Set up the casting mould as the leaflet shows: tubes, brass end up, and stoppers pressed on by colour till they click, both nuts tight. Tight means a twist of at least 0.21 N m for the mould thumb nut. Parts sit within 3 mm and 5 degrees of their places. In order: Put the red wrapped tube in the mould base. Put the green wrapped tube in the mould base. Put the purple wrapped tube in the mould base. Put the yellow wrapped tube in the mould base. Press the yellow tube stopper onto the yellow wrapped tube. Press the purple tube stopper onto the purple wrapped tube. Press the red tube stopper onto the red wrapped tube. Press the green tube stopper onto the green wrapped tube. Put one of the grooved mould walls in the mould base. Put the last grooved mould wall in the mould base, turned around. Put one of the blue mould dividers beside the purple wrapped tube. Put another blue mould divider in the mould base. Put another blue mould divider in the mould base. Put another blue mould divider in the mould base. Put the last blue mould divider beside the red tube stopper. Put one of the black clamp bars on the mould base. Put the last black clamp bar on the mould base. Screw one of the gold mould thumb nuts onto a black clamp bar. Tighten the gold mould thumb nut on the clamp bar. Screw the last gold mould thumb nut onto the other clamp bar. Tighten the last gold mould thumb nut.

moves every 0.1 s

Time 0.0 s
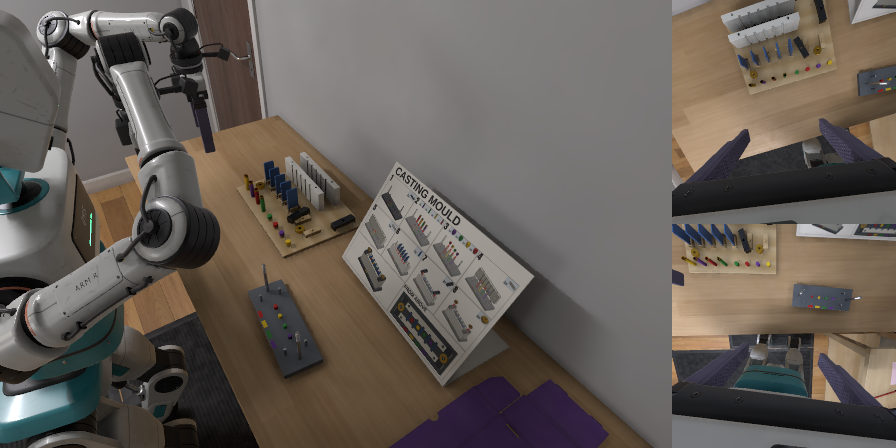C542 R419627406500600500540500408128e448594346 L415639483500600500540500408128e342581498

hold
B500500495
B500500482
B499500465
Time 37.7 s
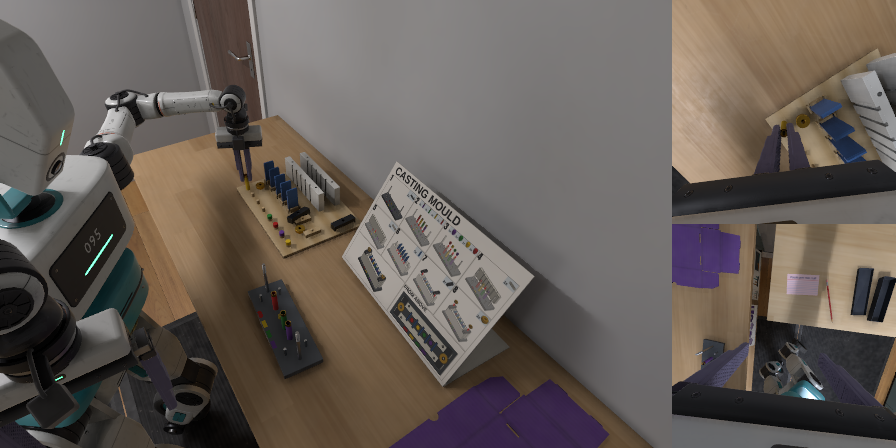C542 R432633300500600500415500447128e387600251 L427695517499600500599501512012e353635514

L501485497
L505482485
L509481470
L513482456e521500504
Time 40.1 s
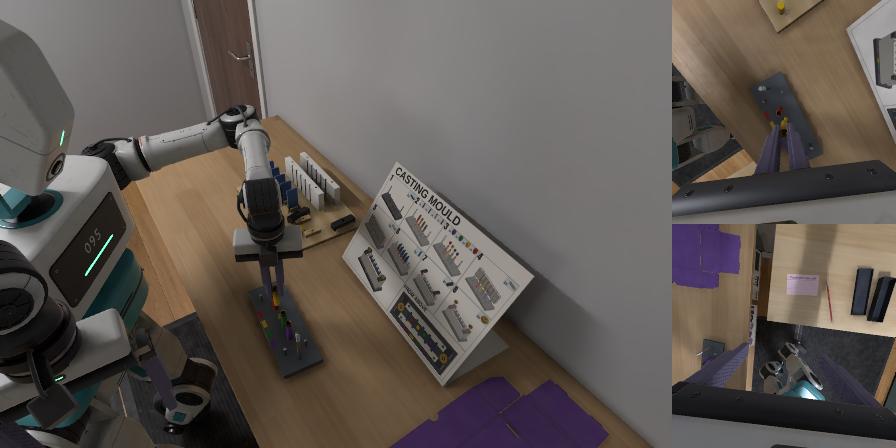C542 R432633300500600500415500447128e387600251 L466684392499600501599501512012e444620464

L502526498
L501513500
hold
hold
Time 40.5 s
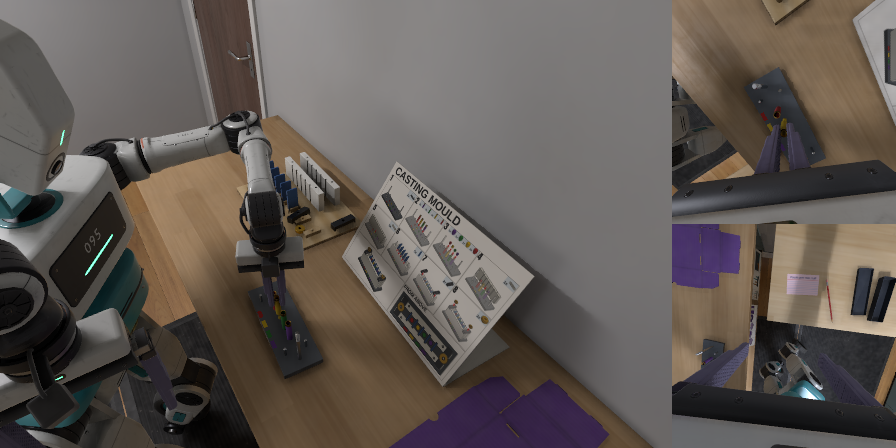C542 R432633300500600500415500447128e387600251 L466689392500600500599500512012e445624464

L500500501
hold
hold
L501505501
L501509501
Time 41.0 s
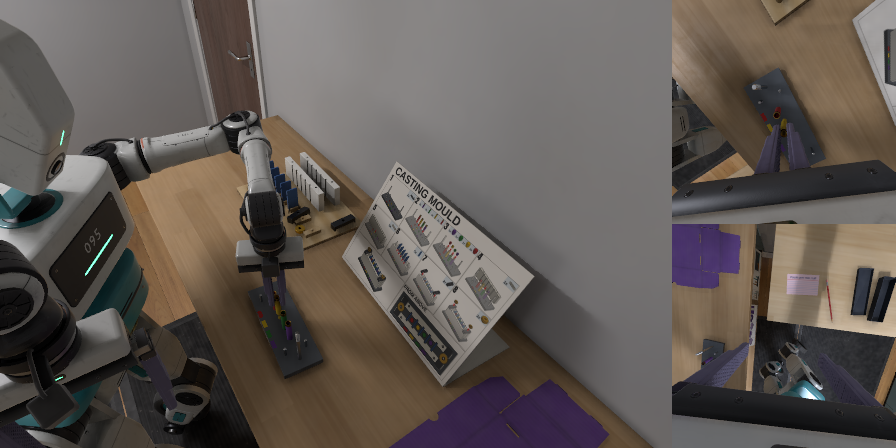C542 R432633300500600500415500447128e387600251 L467690392500600500599500512012e445624464

L501510500
L500509500
L500508500
L500508500
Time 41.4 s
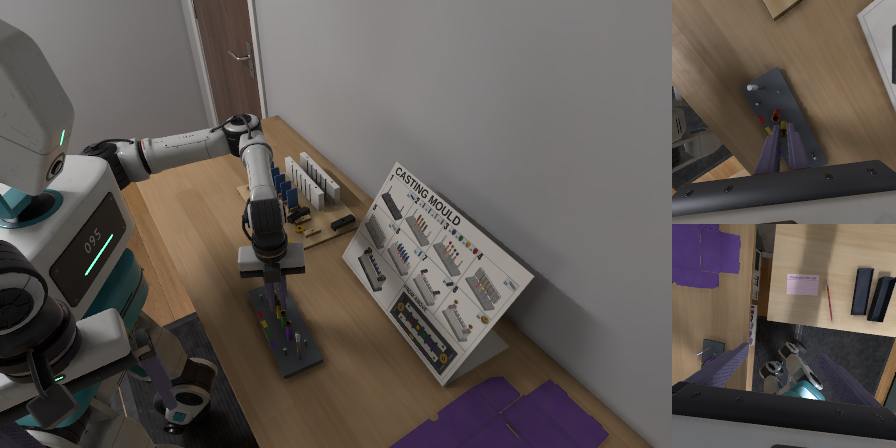C542 R432633300500600500415500447128e387600251 L467694392499600500599500512012e445626464

hold
hold
L500503501
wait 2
L500501500
L500499500
hold
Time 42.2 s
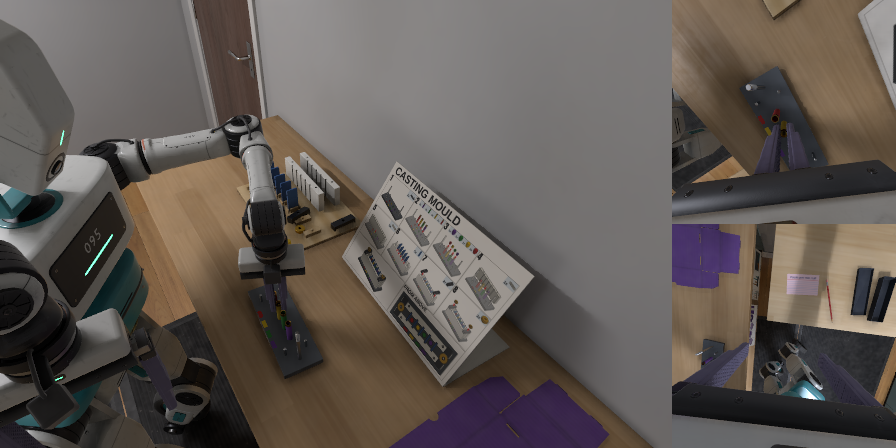C542 R432633300500600500415500447128e387600251 L467694392500600500599500512012e445626464

hold
L500499500500500500514
L500499500500500500507
hold
hold
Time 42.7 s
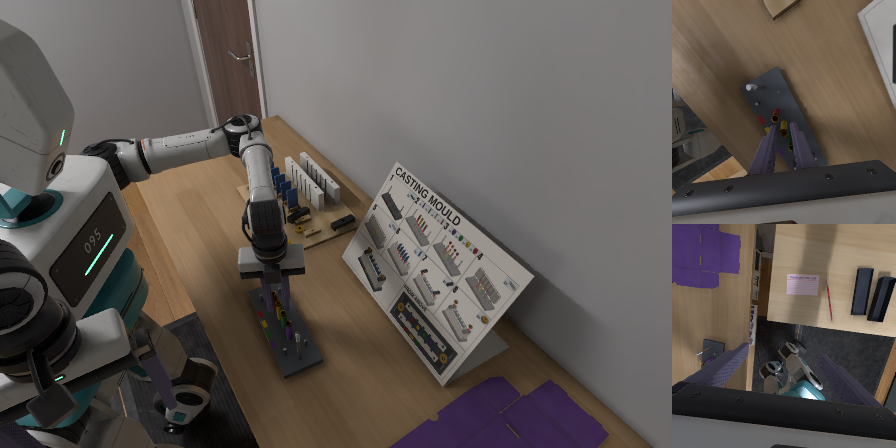C542 R432633300500600500415500447128e387600251 L467694392500600500599500512019e445626464

L500499500
L500493500
L501486501
L503484505
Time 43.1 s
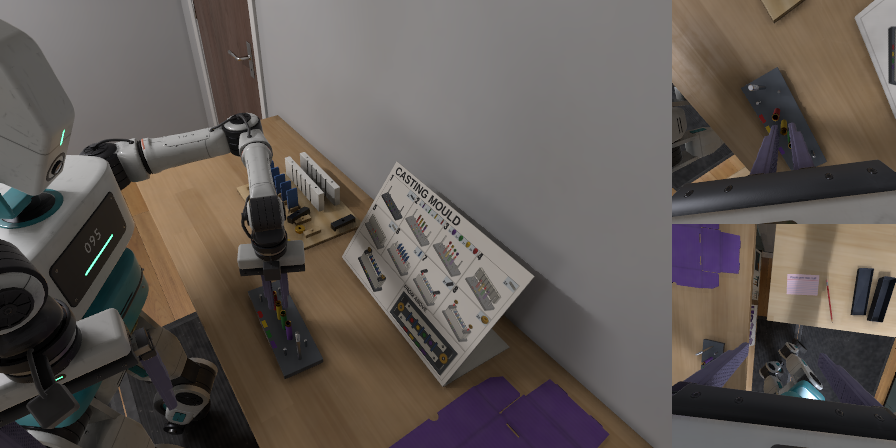C542 R432633300500600500415500447128e387600251 L467691392500600500599500512019e445625464

L506486511500500500504
L513492526
L519499540500500500506
L518505549
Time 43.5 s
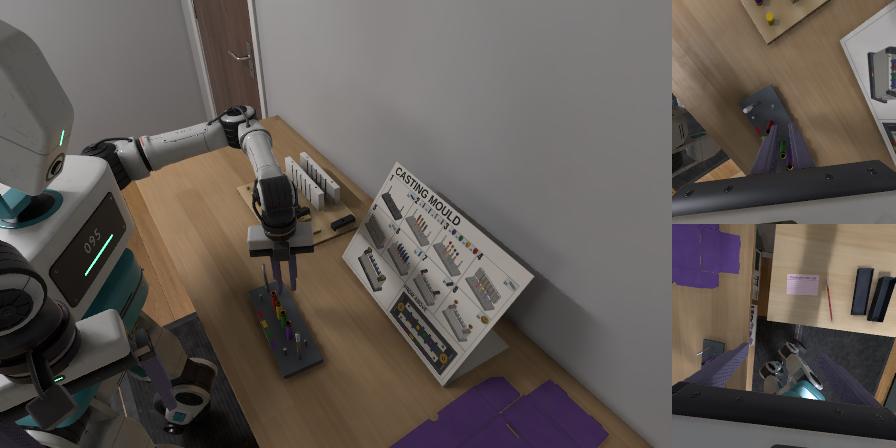C542 R432633300500600500415500447128e387600251 L472687403500600500599500512019e442624472

L514507553501500500510e481502535
L508508555e477503537
L501507555e474505537
L493507555e470505537
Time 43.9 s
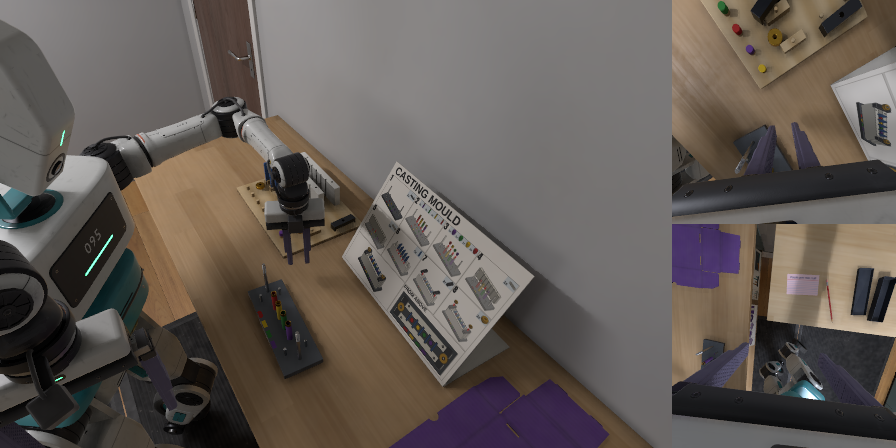C542 R432633300500600500415500447128e387600251 L476690427500600500599500511029e432626488

L488508554e466504536
L483509550
L481509543
L485510529
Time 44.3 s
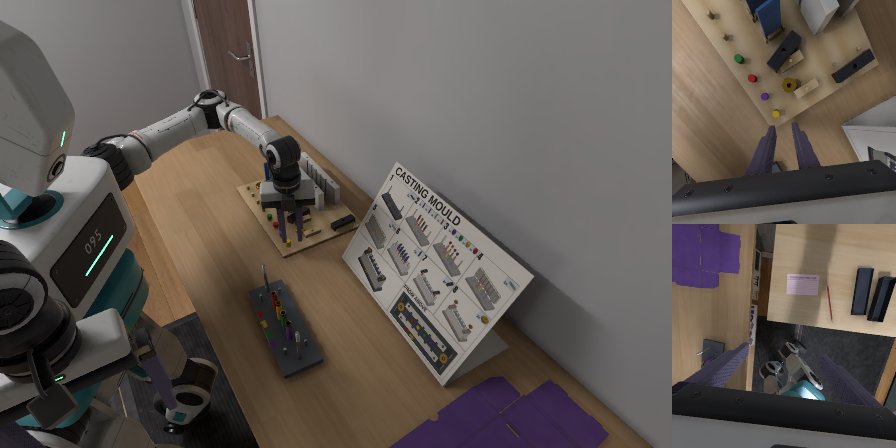C542 R432633300500600500415500447128e387600251 L469694449500600500599500512029e416628503

L491510515
L496506506
L499502502500500500500
hold
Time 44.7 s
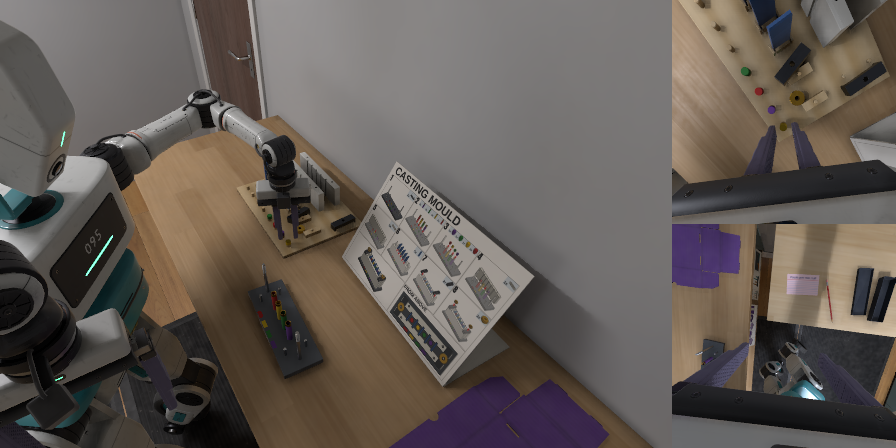C542 R432633300500600500415500447128e387600251 L466697454500600500599500511029e412630505

hold
L500506499
L499512498500499500500
L499514499
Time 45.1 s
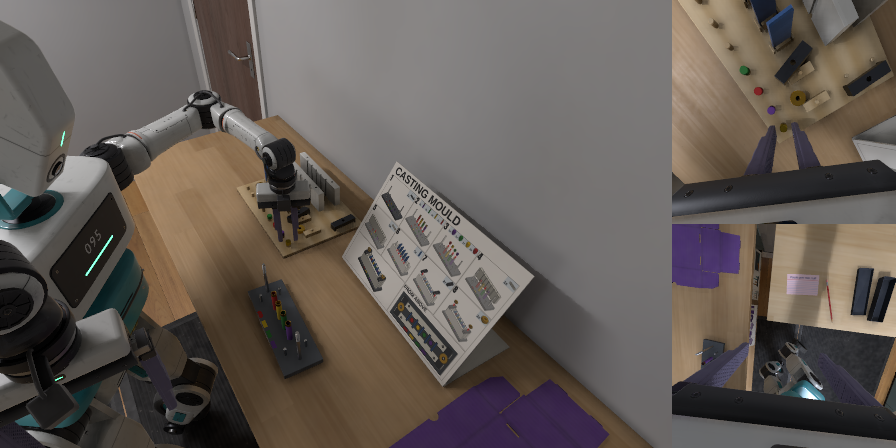C542 R432633300500600500415500447128e387600251 L466700453500600500599500512029e412630505

L500513500500500500471
L500508500
hold
hold
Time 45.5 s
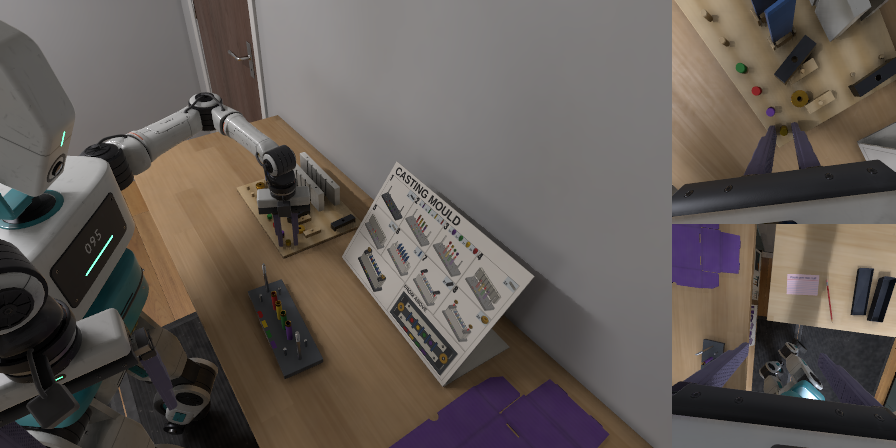C542 R432633300500600500415500447128e387600251 L466703453500600500599500512029e412631505

hold
hold
hold
hold
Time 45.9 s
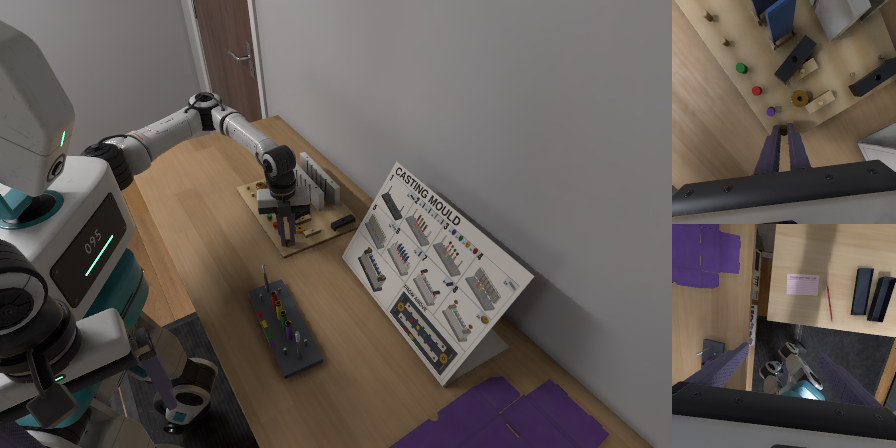C542 R432633300500600500415500447128e387600251 L466703453500600500599500512014e412631505

L500499500
L500493499
L500486496
L500482484
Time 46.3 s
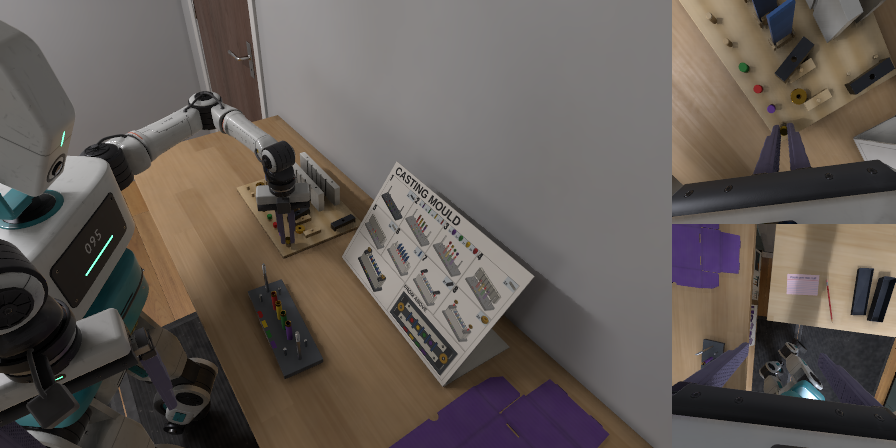C542 R432633300500600500415500447128e387600251 L466699452500600500599500512013e412631505

L500482469
L501483455
L501484446e535489470
L501485443e535488466
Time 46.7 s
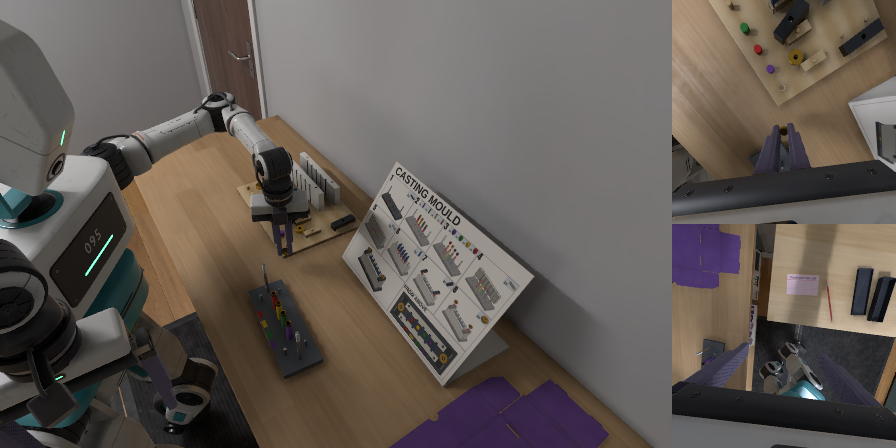C542 R432633300500600500415500447128e387600251 L467691431500600501599500512013e424627496

L500486443e533489462
L500486443
L501485443
L501487445
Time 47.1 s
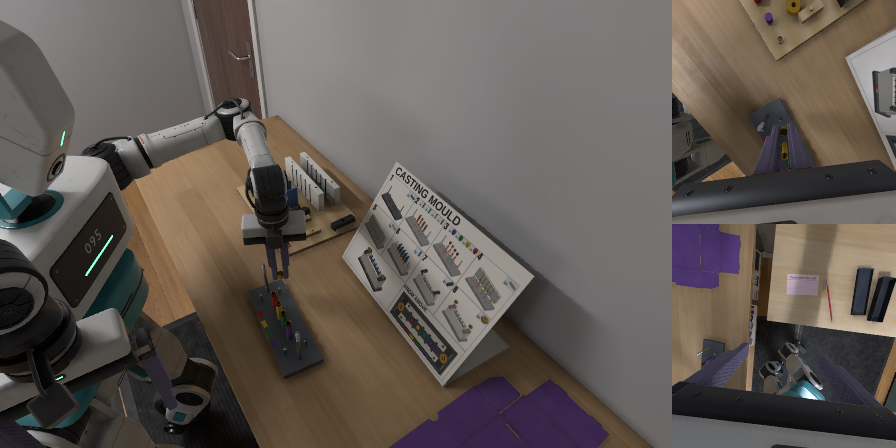C542 R432633300500600500415500447128e387600251 L467685405500600501599500512013e439623477

L500490451
L500497466
L501504480
L501505492
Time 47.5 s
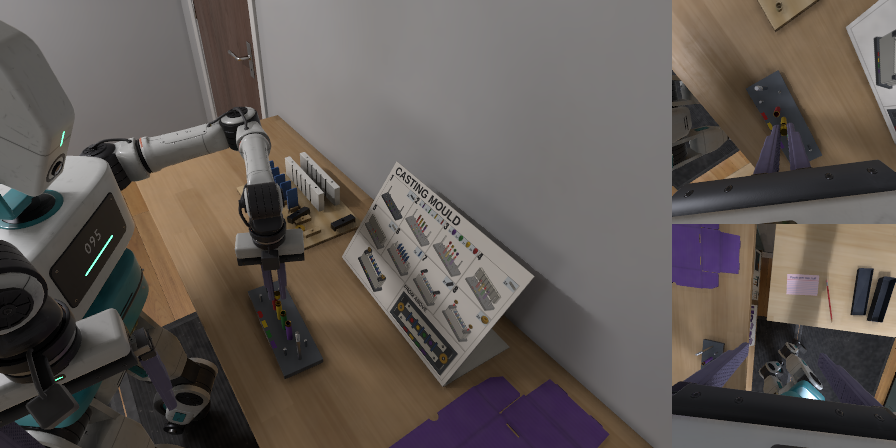C542 R432633300500600500415500447128e387600251 L467685392500600501599500512013e445621464

hold
L500500500
hold
hold
L499504500
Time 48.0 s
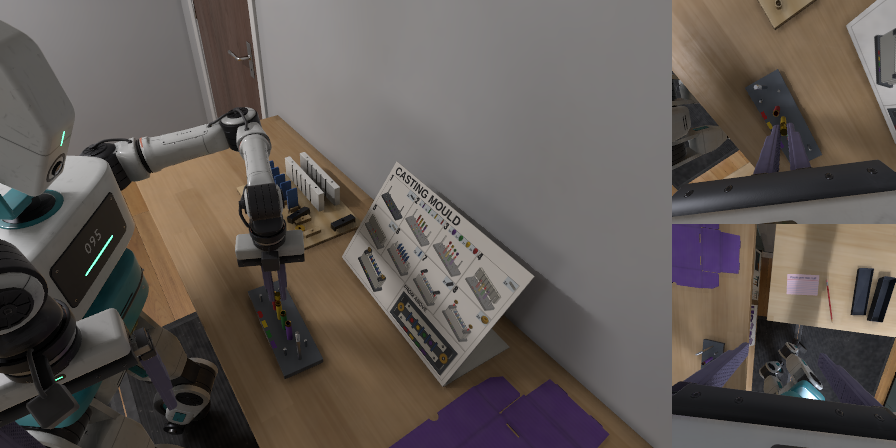C542 R432633300500600500415500447128e387600251 L467685392500600500599500512013e445622464

L499508500
L499510501
L499509501
L500508500
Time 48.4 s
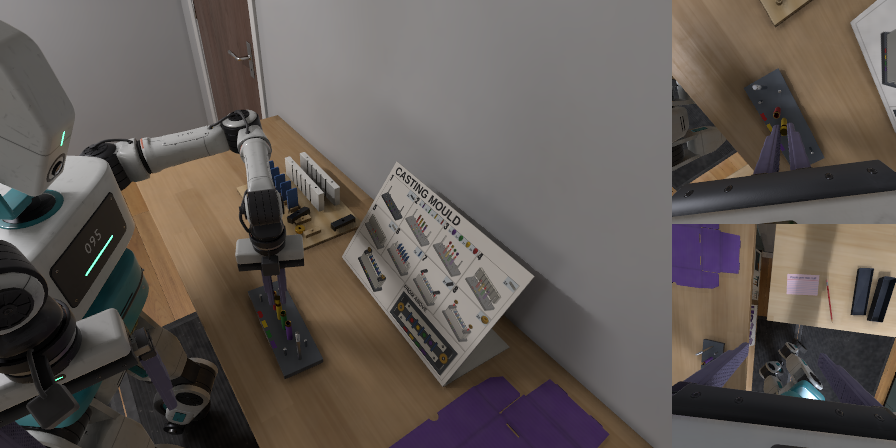C542 R432633300500600500415500447128e387600251 L467688392500600500599500512013e445623464

L500507500
L500505500
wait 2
L500502500
L500499500
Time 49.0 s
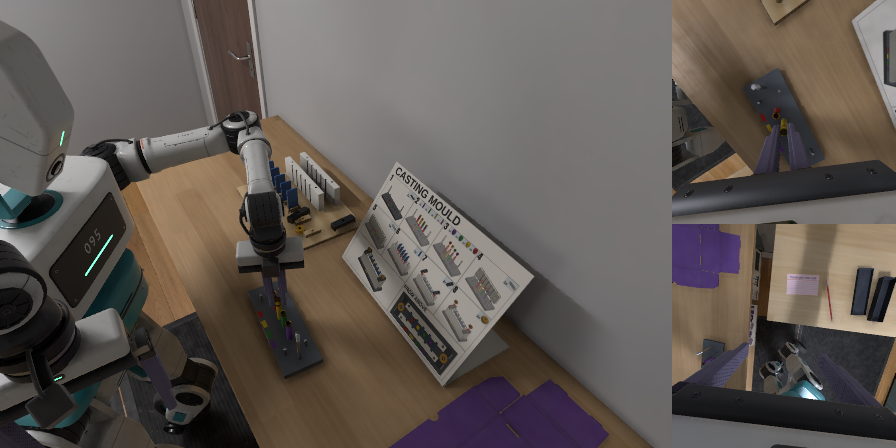C542 R432633300500600500415500447128e387600251 L467689392500600500599500512013e445624464

hold
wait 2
L500499499500500500515
L500499499500500500509
hold
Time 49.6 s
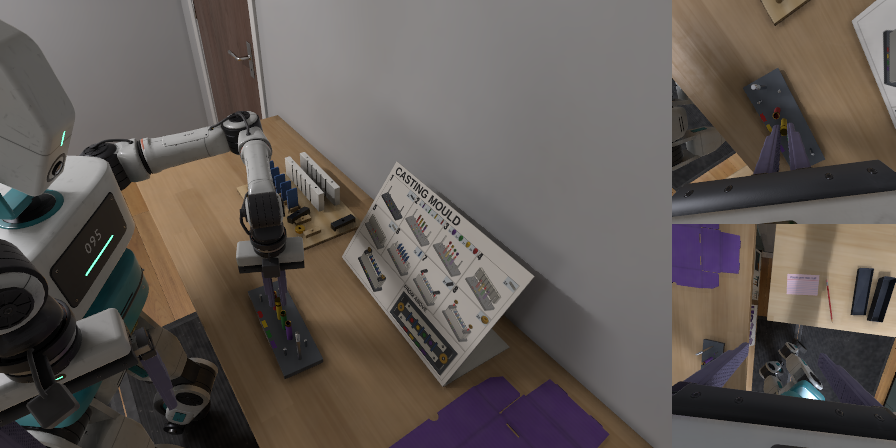C542 R432633300500600500415500447128e387600251 L467689392500600500599500512013e445624464

hold
hold
hold
L500496501
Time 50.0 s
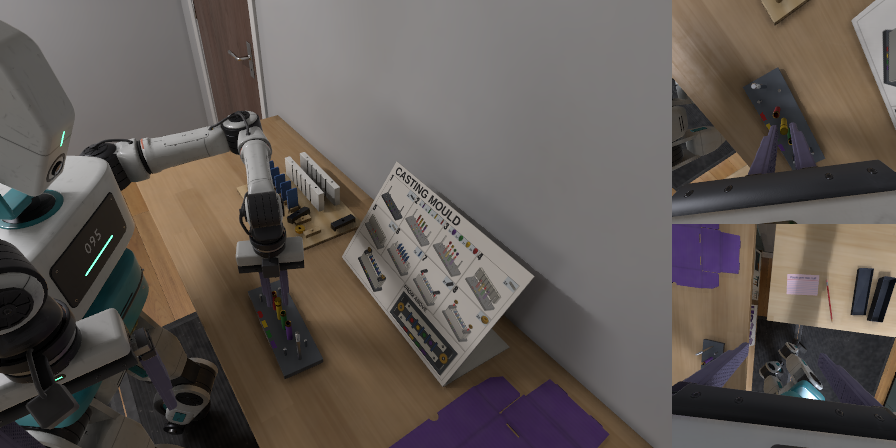C542 R432633300500600500415500447128e387600251 L467689392500600500599500512022e445624464

L500488501
L500481506
L501477515500500500504
L501481530500500500503e489490524
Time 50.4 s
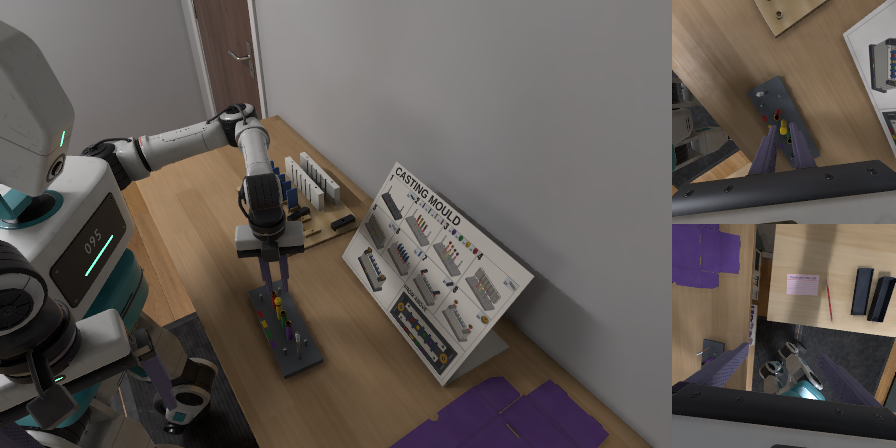C542 R432633300500600500415500447128e387600251 L467680397501600500599499512022e444620466

L501492546e482498539
L501503556500500500503e476506547
L500510559e472510547
L497513559e469509543
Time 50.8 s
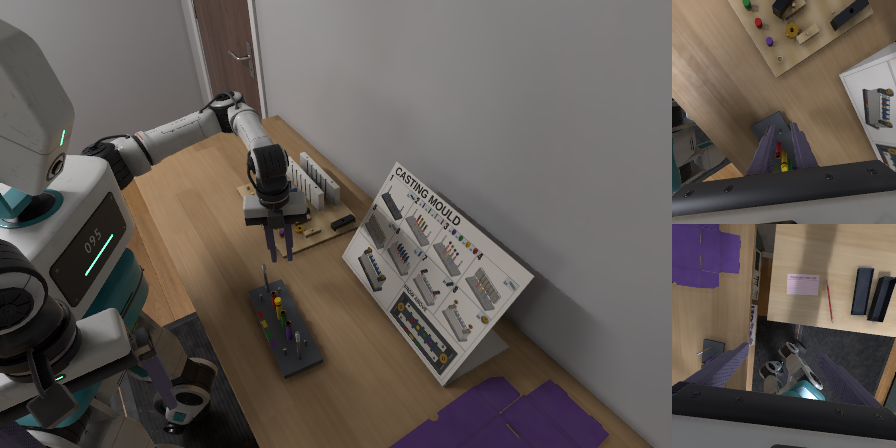C542 R432633300500600500415500447128e387600251 L467682421501600500599499512025e433622485

L495513559501500501504
L494512559
L492513559500500501500
L491515556
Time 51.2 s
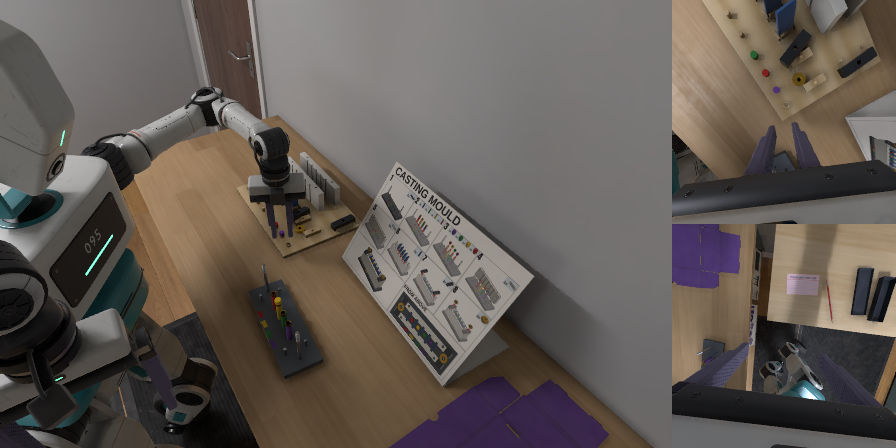C542 R432633300500600500415500447128e387600251 L464688448500600499599500512029e416627502

L490519552
L492520539
L495520522
L498514509
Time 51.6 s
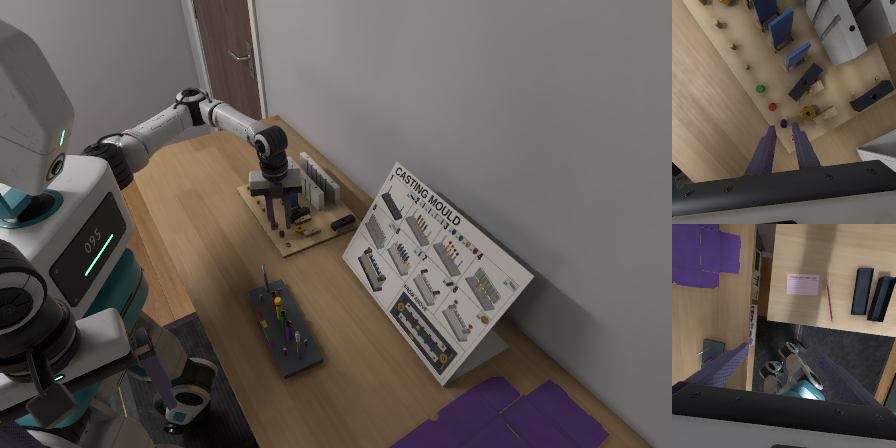C542 R432633300500600500415500447128e387600251 L460697462500600499599500512029e403631510

hold
L500501500
hold
hold
L501505499
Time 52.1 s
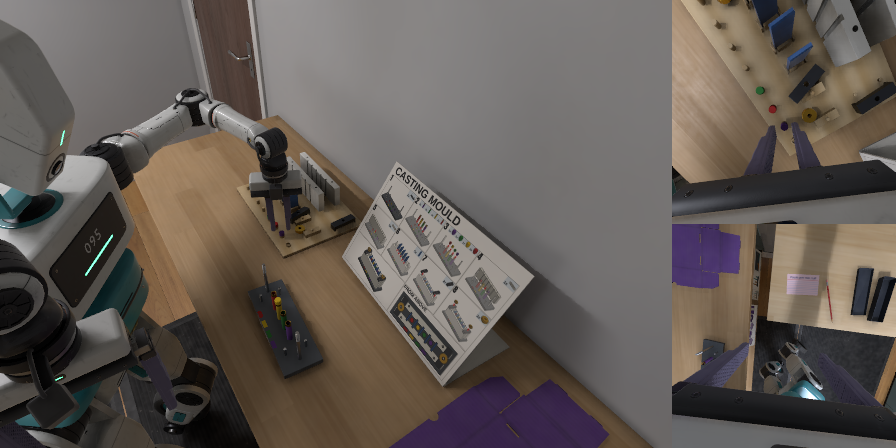C542 R432633300500600500415500447128e387600251 L460697462500600500599500512029e402631510

L501511499
L500514500
L500513501501500500471
L500508500
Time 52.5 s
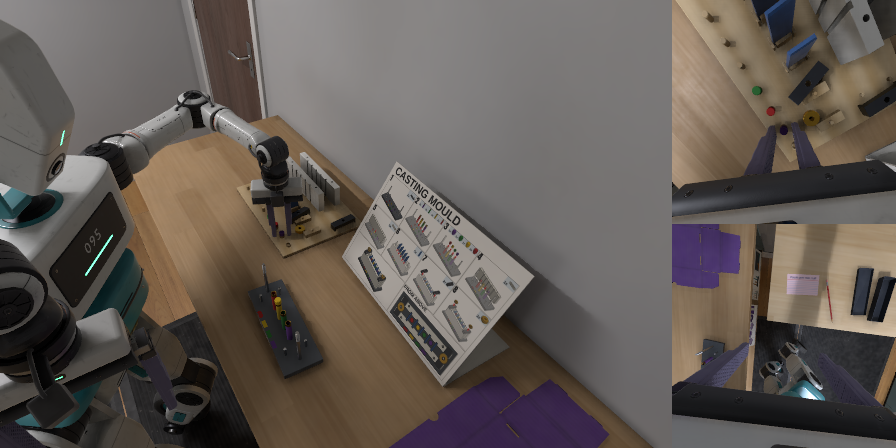C542 R432633300500600500415500447128e387600251 L461703462500600500599500512029e403632510

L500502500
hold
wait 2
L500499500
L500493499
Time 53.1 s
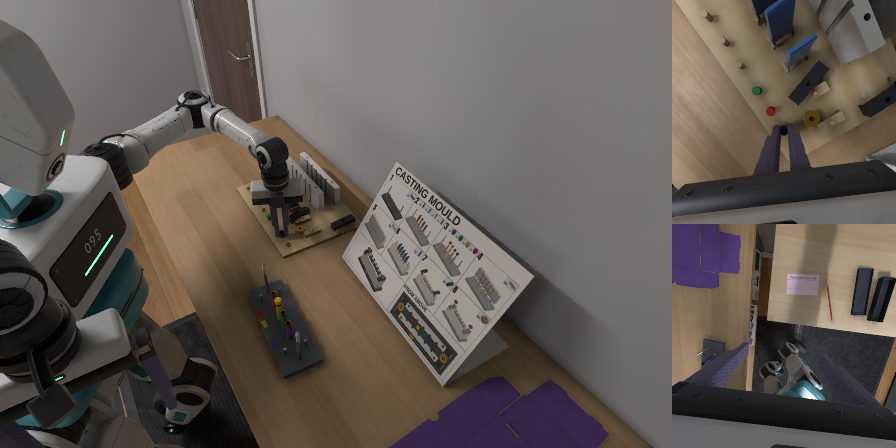C542 R432633300500600500415500447128e387600251 L461703462500600501599500512013e403632510

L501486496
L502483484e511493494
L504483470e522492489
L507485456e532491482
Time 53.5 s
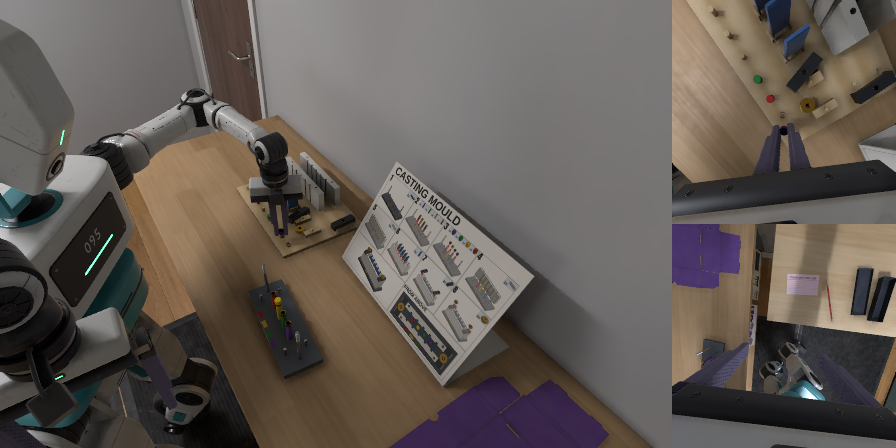C542 R432633300500600500415500447128e387599251 L462696455500600501599500512014e408630507

L508487447
L508487443
L509487443
L509487443
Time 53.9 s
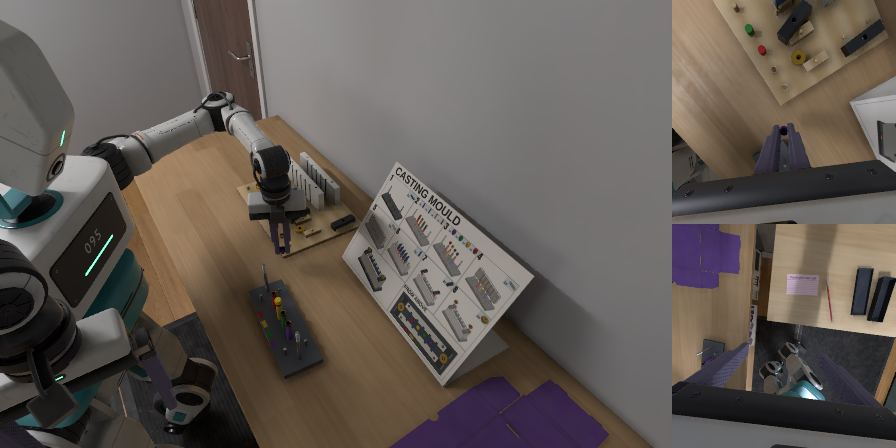C542 R432633300500600500415500447128e387600251 L465690431499600501599500512013e427626494

L509487443
L508487443e529488457
L509487443
L509487443
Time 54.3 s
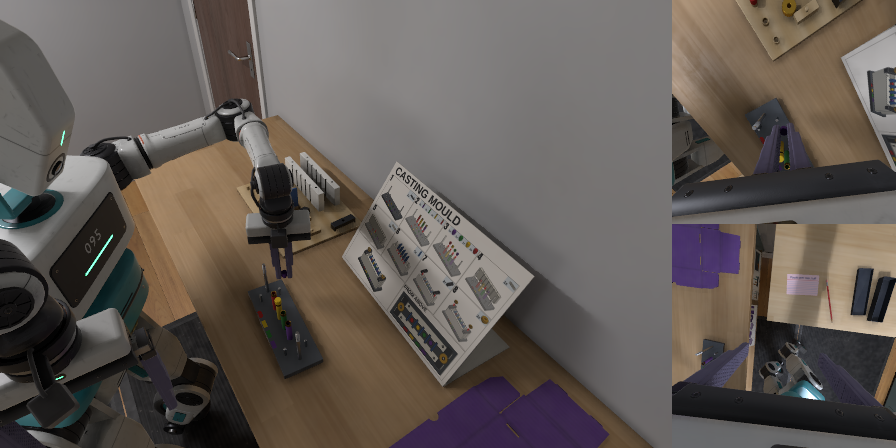C542 R432633300500600500415500447128e387600251 L470684405499600501599501512013e441622473

L508488444
L507494448
L507500455
L505507471
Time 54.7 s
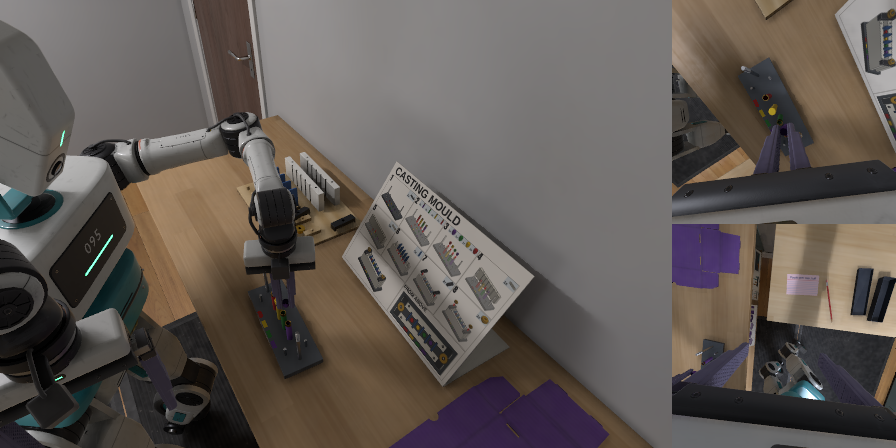C542 R432633300500600500415500447128e387600251 L473681382499600501599501512013e447620452

L503512486
L501509496
hold
hold
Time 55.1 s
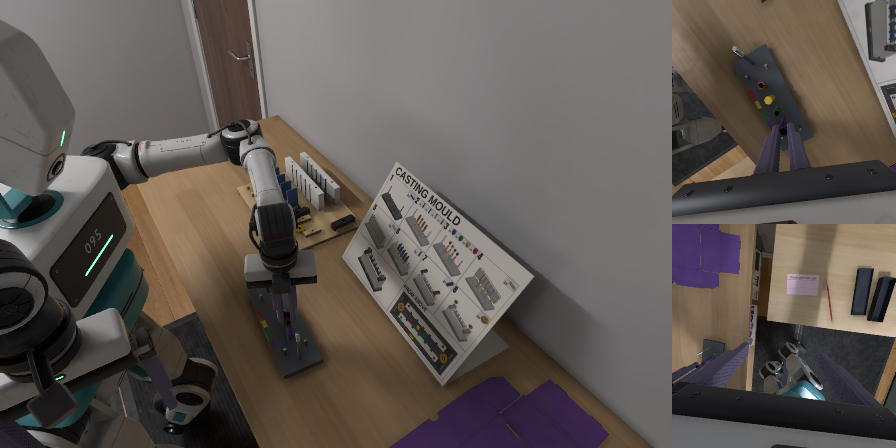C542 R432633300500600500415500447128e387600251 L474685379500600501599500512013e448621449

hold
L500505500499500500500
L500509500
L500510500
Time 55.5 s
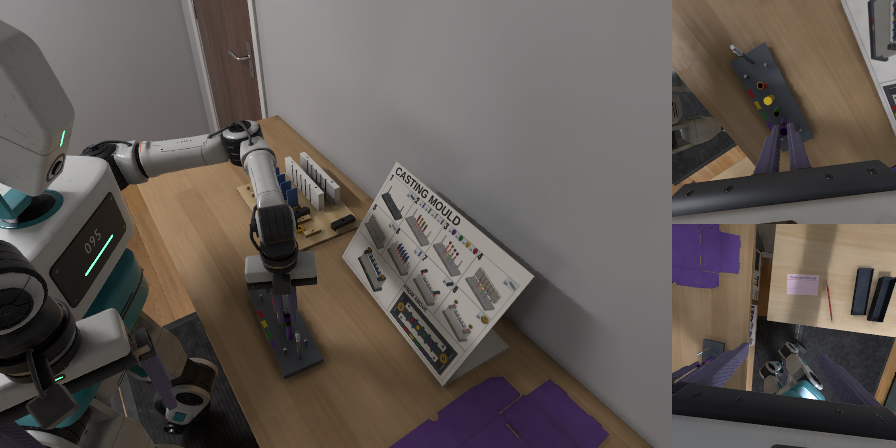C542 R432633300500600500415500447128e387600251 L474687379500600500599500512013e448623450

L501508500
L501507500
L500507500
L500505500
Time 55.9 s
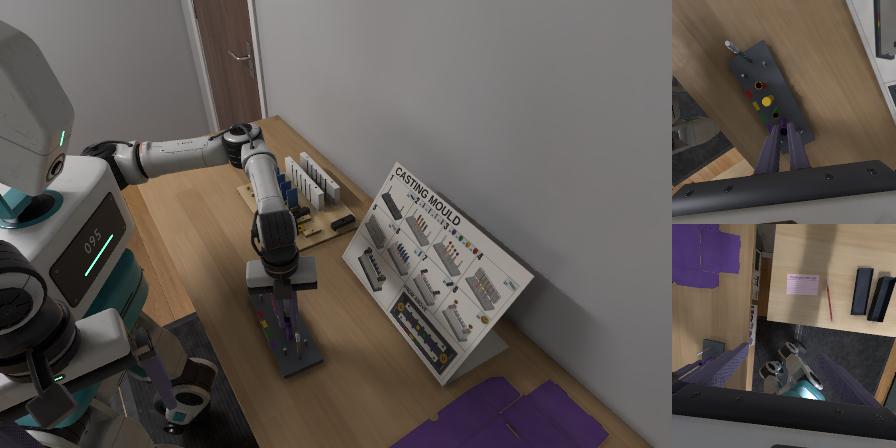C542 R432633300500600500415500447128e387600251 L474690379500600500599500512013e448624450

hold
hold
L500502500
L500500500
L500499500
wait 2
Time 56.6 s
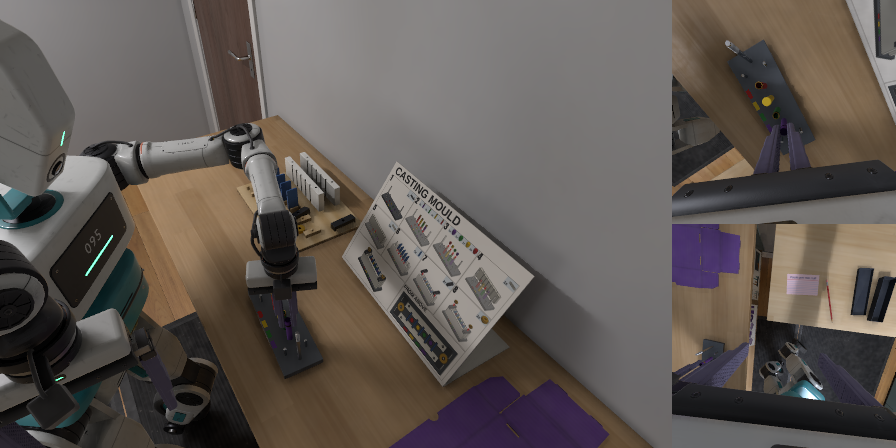C542 R432633300500600500415500447128e387600251 L474690379500600500599500512013e448624450

L500499500499500500514
L500499500499500500509
hold
hold
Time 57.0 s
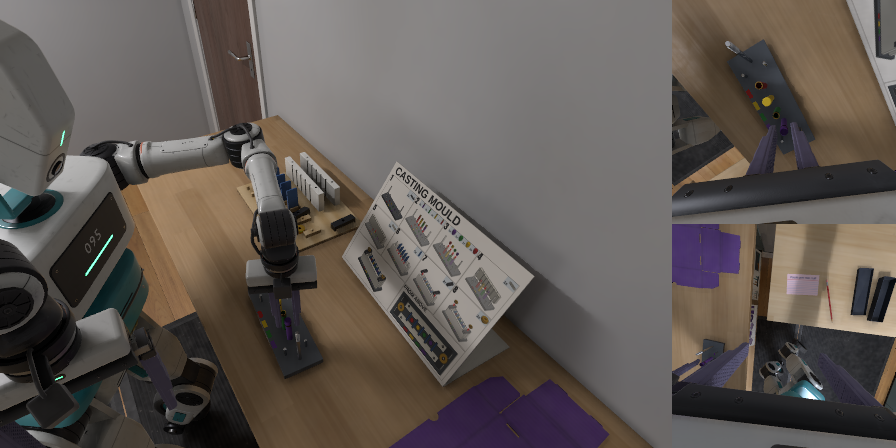C542 R432633300500600500415500447128e387600251 L474689379500600499599500512022e448624450

hold
hold
L500496500
L500490500
L500486507
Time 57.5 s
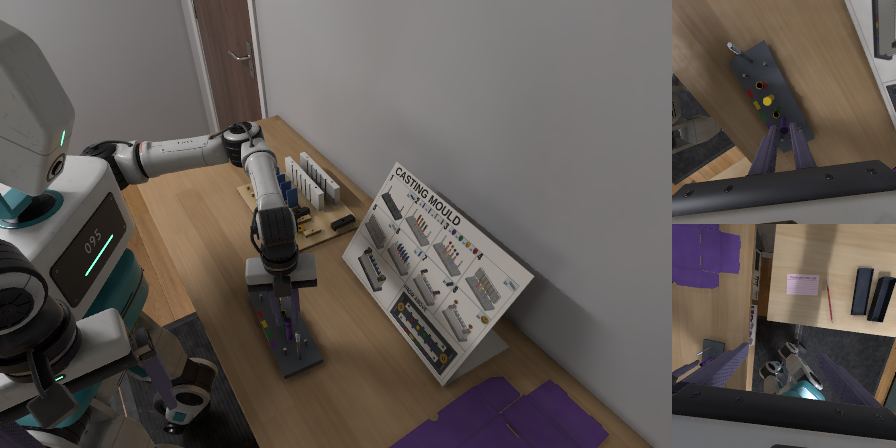C542 R432633300500600500415500447128e387600251 L474687379500600499599500512022e448623450

L499488520
L498493535500500500505
L497498548
L496501556501500500503
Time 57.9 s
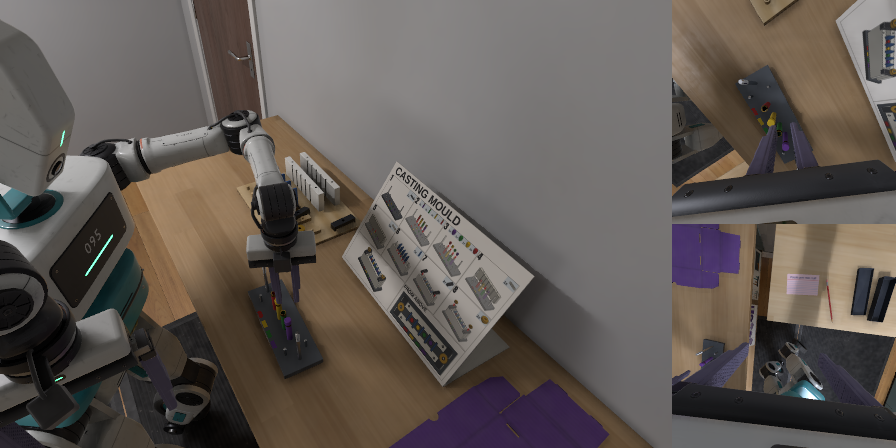C542 R432633300500600500415500447128e387600251 L473684393501600499599500512027e445622464

L494503558
L492503558e475502548
L491503558e471501546
L490503558
